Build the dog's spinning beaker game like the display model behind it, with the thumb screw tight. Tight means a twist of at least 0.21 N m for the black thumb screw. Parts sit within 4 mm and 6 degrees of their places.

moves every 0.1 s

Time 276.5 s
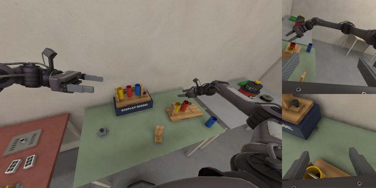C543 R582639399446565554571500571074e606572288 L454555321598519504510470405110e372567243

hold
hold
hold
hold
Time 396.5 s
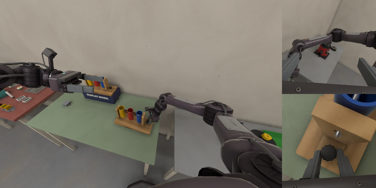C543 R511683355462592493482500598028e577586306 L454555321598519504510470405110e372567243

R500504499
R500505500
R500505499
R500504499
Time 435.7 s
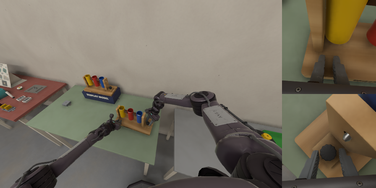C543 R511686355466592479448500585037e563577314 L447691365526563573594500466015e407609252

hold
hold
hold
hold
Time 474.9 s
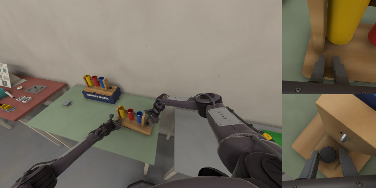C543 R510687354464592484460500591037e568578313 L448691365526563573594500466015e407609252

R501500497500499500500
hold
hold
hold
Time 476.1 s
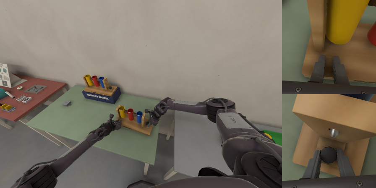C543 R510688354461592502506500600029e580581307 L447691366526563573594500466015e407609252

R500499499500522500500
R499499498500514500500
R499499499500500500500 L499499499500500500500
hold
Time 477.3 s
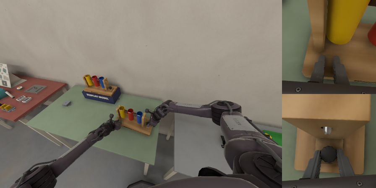C543 R510688353462592509523500597028e583582304 L447691365526563573594500466015e407609252

hold
R500499499500504500500 L500502499
R500499499500509500500 L500504499
R499499499500511500500
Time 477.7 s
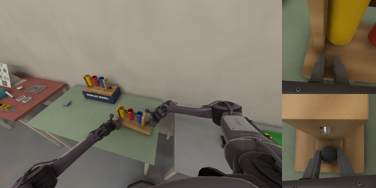C543 R510688354462592511528500596029e584583304 L448691366526563573594500466015e407609252

R499499499500512500500
R500499499500512500500
R500499499500512500500
R500500499500512500500
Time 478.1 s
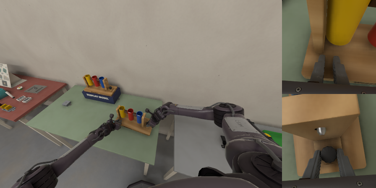C543 R510688354465592517543500590029e585584302 L448691366526563573594500466015e407610252

R499500499500512500500
R499500499500511500500
R499500499500510500500
R499500499500507500500
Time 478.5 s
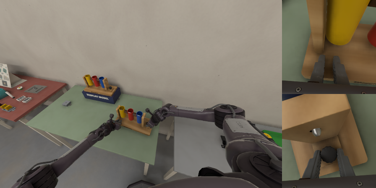C543 R510688354468592523557500582029e586585301 L448691366526563573594500466015e407610253

hold
hold
hold
hold
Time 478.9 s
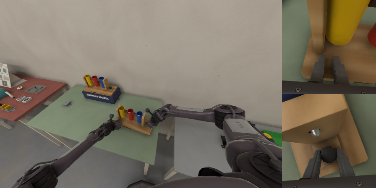C543 R510688354468592523558500581028e586585301 L448691366526563573594500466015e407610253

hold
hold
hold
hold
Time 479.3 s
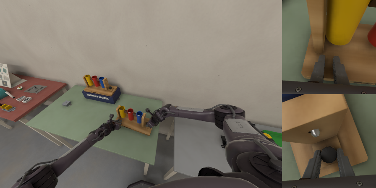C543 R510688354468592523558500581028e586585301 L448691366526563573594500466015e407610253

hold
R500500499500505500500
R500500499500509500500
R500500499500511500500
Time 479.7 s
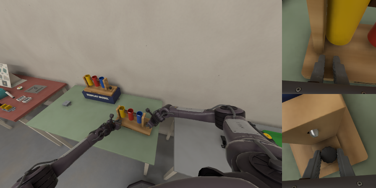C543 R510688354469592525563500578029e586585301 L448691366526563573594500466015e407610253

R499500499499512500500
R499500499499512500500
R499500499500512500500
R499500499500512500500
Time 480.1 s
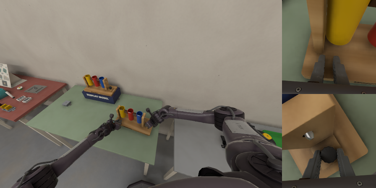C543 R510688354474592530575500566029e586587300 L448691366526563573594500466015e407610253

R499500499500512500500
R499500499500511500500
R499500499500510500500
R499500499500507500500
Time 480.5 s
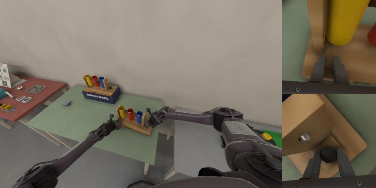C543 R510688354478592533583500556029e585588300 L448691366526563573594500466015e407610253

hold
hold
hold
hold
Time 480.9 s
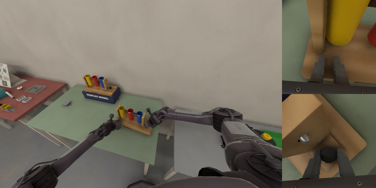C543 R510688354480592534585500552028e585589300 L448691366526563573594500466015e407610253

hold
hold
R499499499500501500513
hold
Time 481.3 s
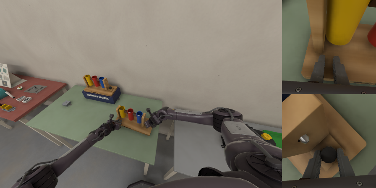C543 R510688354480592534585500552028e585589300 L448691366526563573594500466015e407610253

hold
hold
hold
hold
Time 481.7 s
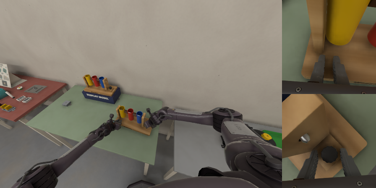C543 R510688354480592534586500552041e585589300 L448691366526563573594500466015e407610252

R500499500500500500500
R501496499 L498501495
R501490498 L497495493
R502479494501500501500 L494483488
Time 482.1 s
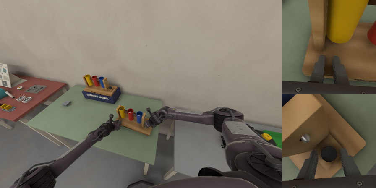C543 R510686353480592534586500552041e586588299 L447691364526563573594500466015e405609251

R504468489503500502540 L490470482499499500540
R507462481507499504540 L482466474499498500540
R508460474512499507540 L476466469498498500540
R509460469514499509540 L474469469498498501540
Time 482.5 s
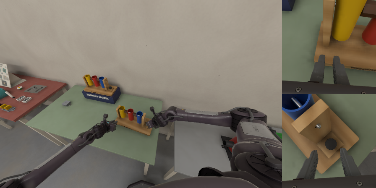C543 R513671346474586543585500552043e599580292 L440677354524565572595500469015e391604240

R509460469514498509540 L476472472498498501540
R508463472514498509540 L481479479498498500540
R507466475513499508538 L487487488499499500540
R506474481509499506500 L494494494500500500540
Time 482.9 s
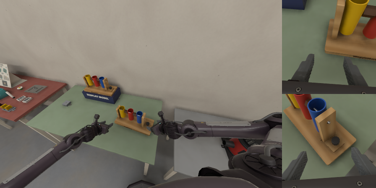C543 R516654334462572558584500554089e612570280 L431668346521567571596500471055e381598232

R504484488506499504500 L498497498500500500540
R502492494504500502500 L500499499500500500540
L500499500500500500533
hold
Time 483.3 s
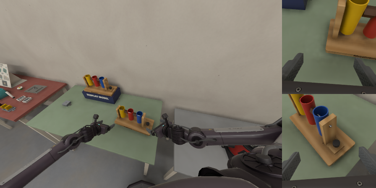C543 R518650331460567562584500554110e615567276 L431668345521567571596500471095e381598231

hold
hold
hold
hold
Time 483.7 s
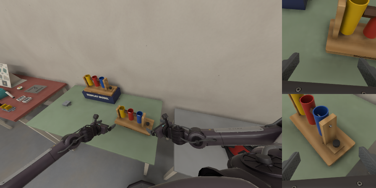C543 R518650331460567562584500555110e615567276 L431667345521567571596500471110e381598231

hold
hold
hold
L500499498
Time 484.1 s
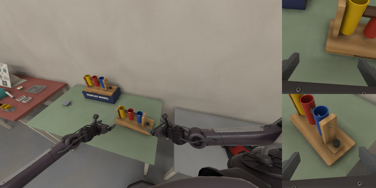C543 R518650331460567562584500555110e615567276 L431668345521567571596500471110e381598231

hold
hold
hold
hold
